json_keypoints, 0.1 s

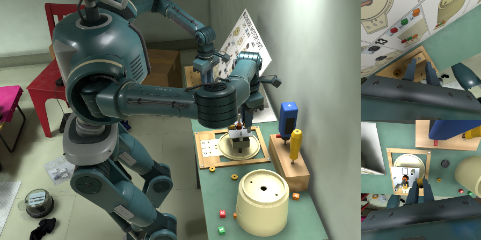R 446 -123 957, 1 0 -100, 27 -96 1, 13. L 374 268 852, 0 1 -100, -72 -69 -1, 25. Base. Camera 217 -1039 1734, 2 78 -63, 99 -8 -7
{"right": {"points": [445.5, -122.3, 1076.5, 442.0, -107.0, 956.4, 450.9, -138.7, 956.6]}, "left": {"points": [373.3, 267.0, 972.0, 357.4, 252.3, 851.9, 389.6, 283.2, 852.1]}, "base": [0.0, 0.0, 0.000]}

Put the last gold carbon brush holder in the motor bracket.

{"right": {"points": [451.5, -95.6, 1092.5, 451.1, -86.1, 972.5, 453.7, -106.4, 972.6]}, "left": {"points": [373.3, 267.1, 971.7, 357.3, 252.3, 851.6, 389.5, 283.2, 851.8]}, "base": [0.0, -0.1, 0.000]}
